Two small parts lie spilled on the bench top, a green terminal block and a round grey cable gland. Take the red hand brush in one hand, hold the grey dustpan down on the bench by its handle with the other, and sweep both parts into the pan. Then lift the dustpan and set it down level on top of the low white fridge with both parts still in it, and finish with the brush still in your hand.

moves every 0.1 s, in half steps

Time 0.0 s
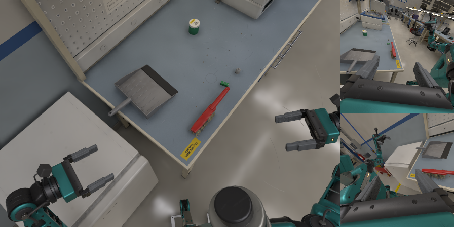C566 R585662304405532492503531595094e661707278 L452665284578530554558494419094e423713221

hold
Le502504509
Le504510522
Le507514532
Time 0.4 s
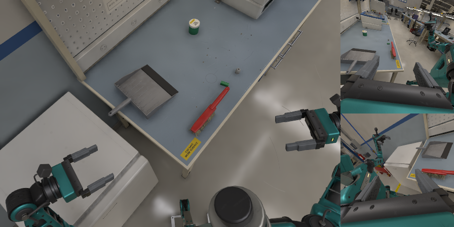C566 R585662304405532492503531595094e661707278 L452665284578530554558494419094e424714223

Le509514536
Le509512536
R500500500500500500464 L501502502500500500472e509512536
R500502503 L513508508497500502500e510510533
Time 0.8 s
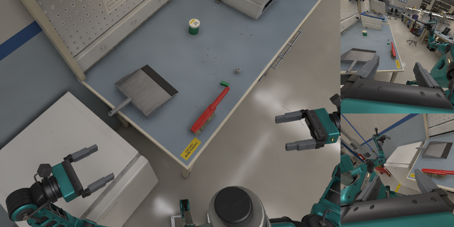C566 R585662304405532492503531595087e661707278 L453665284578530554558494419093e426717231

R500506507502500499500 L529514518495498506500e507506520
R500512513504500495500 L550524533493496510500
R498516521505498494500 L565534544490494513500
R499522528507498492500 L574540549489494516500
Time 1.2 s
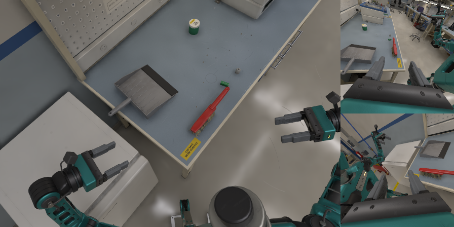C566 R584665308407535492503528596058e660707279 L464671292573541554562494421066e427717234

R498526534507498490500 L577542553488494517500
R498528537507498490500 L577540553486492515500
R497530540507498490500 L577538553488492514500
R498530537509498488500 L574538549489494516500e476440515
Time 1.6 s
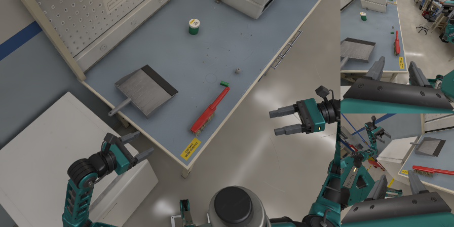C566 R584671316410543493503522597058e657706282 L482680304565554553566494425066e423709234

R498528534509500488500 L568536544489494516500e488450537
R498528534507500490500 L565534544490494513500e503468560
R499526536508498491500 L566534545490494513500e519488583
R498528537507498490500 L568536547490494513500e536500598
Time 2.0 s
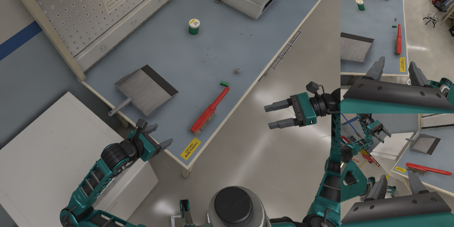C566 R583677324414550495503516599058e655706285 L496688314556566551570495428066e423702247

R499530538509498488500 L573536551488494514500
R497530540509498488500 L576538551486494515500
R498530541509500488500 L577540550489494516500
R497530540509500488500 L576542551489492516500
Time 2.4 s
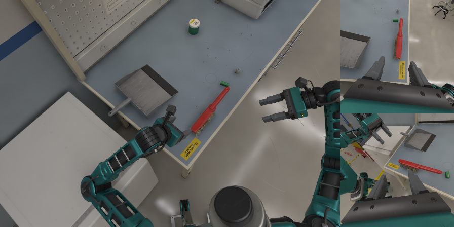C566 R583684333419558498503509600058e652705288 L513697325546576546573497432066e436702269

R499530538509498488500 L573544551489492516500
R499530538507498490500 L570550550490494513500
R498526534508498491500 L565562546491496512500
R499520528507498492500 L554570542492496509500
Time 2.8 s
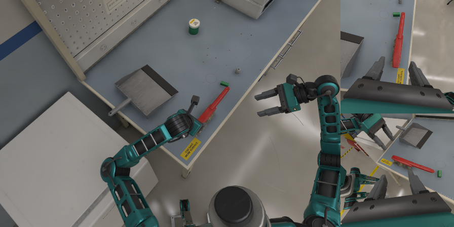C566 R582690341423564500502503600058e649704291 L528709335536584542576500435066e451702283

R500516523505500494500 L541576534
R499514518504500495500 L528572527498498501500
R498508511503500498500 L515554516
L507530510
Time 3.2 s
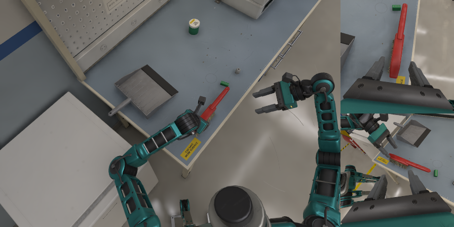C566 R582693344425566501502500600058e647703292 L533723340534585541577500436066e457708285

R501502502502500499500
L500502500
R500500500
hold
L504510505
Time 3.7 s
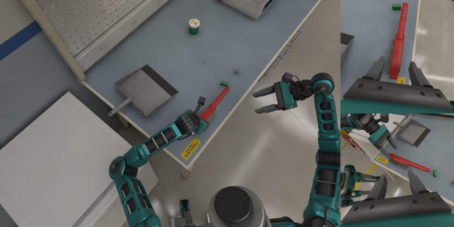C566 R582693344426567501502500600058e647703292 L533723340534585541577500436066e457708285

L512532516
L518550524
L522560529
L520554527
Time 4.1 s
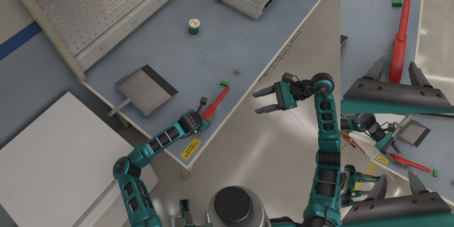C566 R582693344426567501502500600058e647703292 L537733345534585541577500436066e460712285

L516538518
L509522508
hold
hold
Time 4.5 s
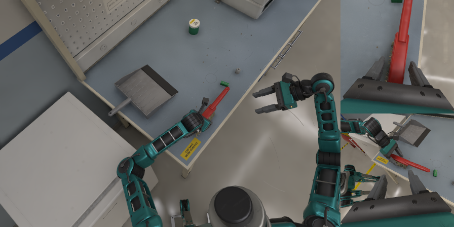C566 R582693344426567501502500600058e647703292 L539739348534585541577500436066e463714285

L500498500500500500460
L500500503500500500460
L501500502500502500460
L500500500500500500460
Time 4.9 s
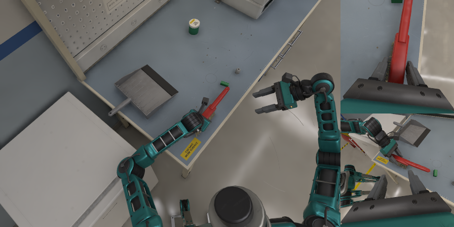C566 R582693344426567501502500600058e647703292 L539739348534585540576500435045e463714285

L500500500500500500460
L500500500500500500490
L500500500500500500490
L500500500500500500490
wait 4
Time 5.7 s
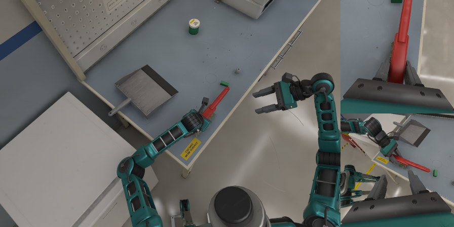C566 R582693344426567501502500600058e647703292 L539739348534585540576500436040e463714285

L500484497
L499466496500502500500
L497440492500510500500
L494424489500518500500
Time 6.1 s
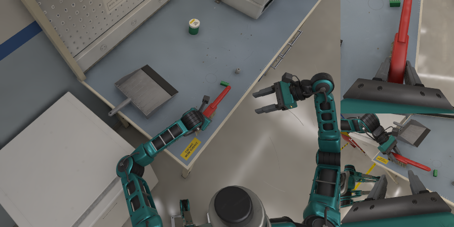C566 R582693344426567501502500600058e647703292 L539732347535585539574500433040e462711286

L493432490502526499500
L491456494502532499500
L487474500500532500500
L487480500500532500500
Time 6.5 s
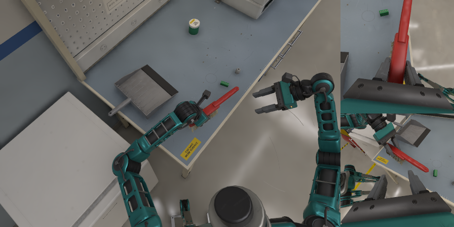C566 R582693344426567501502500600058e647703292 L537721345543585530558500418040e460705288

L487484500502534499500
L487486500502534499500
L487488500500532500500
L487486500500532500500
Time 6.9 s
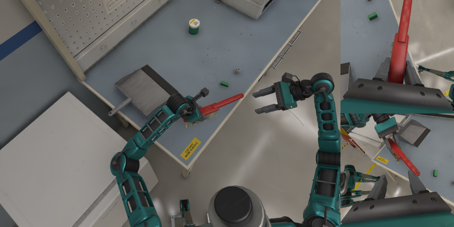C566 R582693344426567501502500600058e647703292 L534718345550585518535500406040e459703288

L487486500500534500500
L487486500500534500500
L487488500500532500500
L487488500502528499500
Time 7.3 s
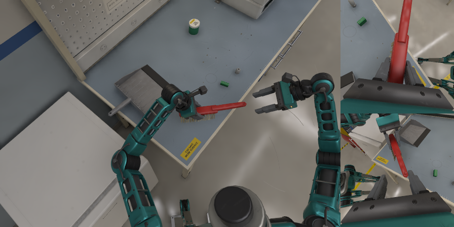C566 R582693344426567501502500600058e647703292 L531716345553585505510500400040e461700290

L490490500502520499500
L494494499500512500500
L497498500
L499498498500502500500
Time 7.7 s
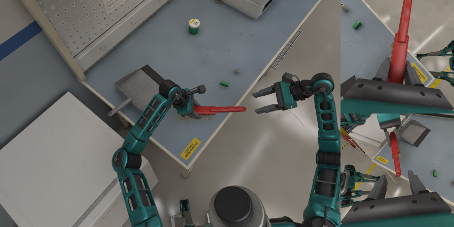C566 R582693344426567501502500600058e647703292 L530714345553585499499500400040e462698291

hold
L500498500
R497502500
R480518500
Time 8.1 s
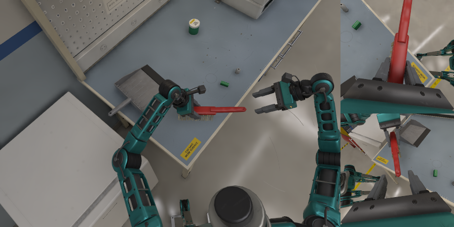C566 R582693344425567502502500600058e647703292 L529714345553585499499500400040e461698291

R458538501
R440556503
R430564503
R431562501
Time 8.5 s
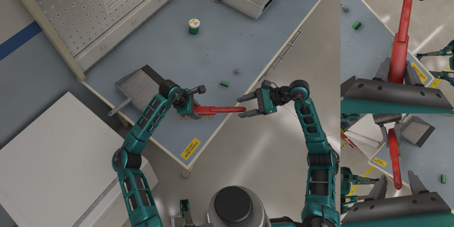C566 R568706345426567501501500600058e643709293 L529714345553585499499500400040e462698291

R440552500
R457536500
R476522501
R490510500
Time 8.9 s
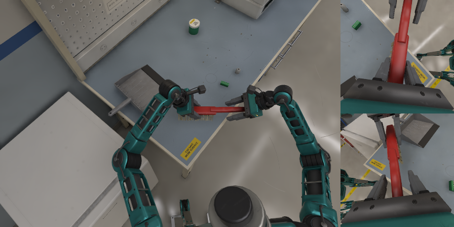C566 R560713345426567501501500600058e638714293 L529714345553585499499500400040e462698291

hold
hold
R502500499500500500460
R502500499500500500460
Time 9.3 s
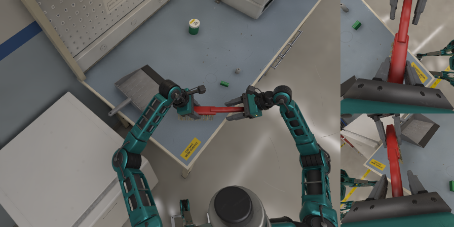C566 R560713345426567501502500600050e638714293 L529714345553585499499500400040e462698291

R500500500500500500460
R500500500500500500460
R500500500500500500463
hold
